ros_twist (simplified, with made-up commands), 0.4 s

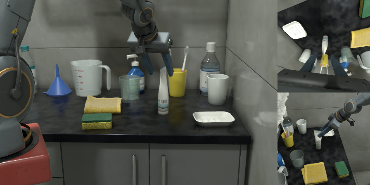R 550 432 159, 47 43 -77, -68 74 0, 60. Camera 59 -587 416, 36 89 -28, 93 -38 -2

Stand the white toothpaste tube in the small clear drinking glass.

twist: {linear: {x: 0.040, y: 0.035, z: -0.061}, angular: {x: 0.00, y: 0.00, z: 0.00}}
gripper: {position: 0.060}
